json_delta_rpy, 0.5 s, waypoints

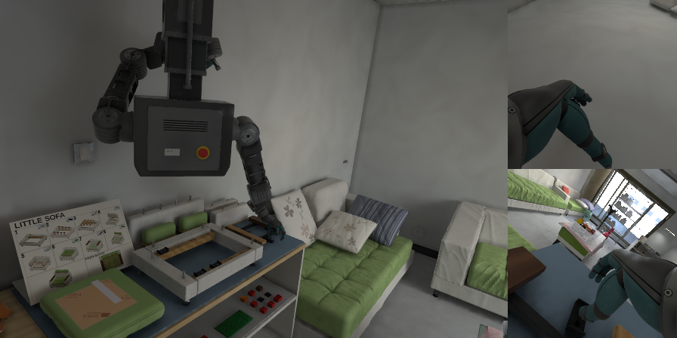R 326 -573 45, -16 -14 -98, -71 -67 21, 55, tips 15 11 124, 23 82 125, 6 82 125, -10 40 66. L 529 -138 911, 67 51 -54, -71 65 -27, 96, tips 15 12 123, 21 -106 124, 4 -106 125, -13 -107 122. Base. Camera -1217 148 864, 91 -33 -25, -31 -95 9

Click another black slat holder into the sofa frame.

{"right": {"position": {"x": -12.0, "y": -10.8, "z": -6.0}, "rotation": {"roll": -0.2, "pitch": 0.0, "yaw": 0.4}, "thumb": {"thumb_x": 0.8, "thumb_y": -0.5, "thumb_z": 0.0}, "index": {"index_x": 0.0, "index_y": 0.8, "index_z": -0.5}, "middle": {"middle_x": 0.0, "middle_y": 0.6, "middle_z": 0.0}, "ring": {"ring_x": 0.0, "ring_y": 0.3, "ring_z": -1.8}}, "left": {"position": {"x": 0.4, "y": -0.4, "z": 0.1}}, "base": {"forward": 0.2, "left": -0.3, "turn_left": 0.0}}
